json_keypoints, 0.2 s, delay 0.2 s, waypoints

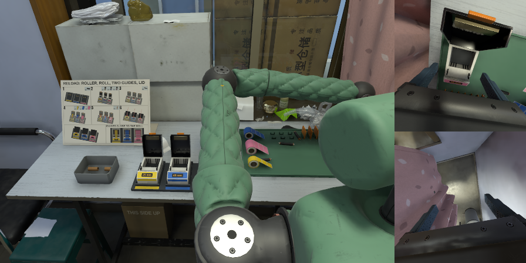R 755 -520 277, 0 0 -100, 0 -100 0, 110. L 662 -235 88, 0 0 -100, 0 100 0, 101. Base. Camera -219 263 726, 83 8 -56, 6 -100 -4
{"right": {"points": [755.3, -520.1, 396.8, 755.0, -454.9, 276.9, 755.1, -584.9, 276.7]}, "left": {"points": [661.6, -235.8, 207.9, 662.1, -175.1, 88.0, 662.1, -295.8, 87.7]}, "base": [0.0, 0.0, 0.000]}

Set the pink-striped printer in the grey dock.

{"right": {"points": [755.3, -519.5, 396.8, 755.2, -454.4, 276.9, 755.2, -584.4, 276.8]}, "left": {"points": [661.2, -236.7, 186.5, 660.8, -175.8, 66.8, 662.3, -296.5, 66.3]}, "base": [-0.4, 0.0, 0.000]}
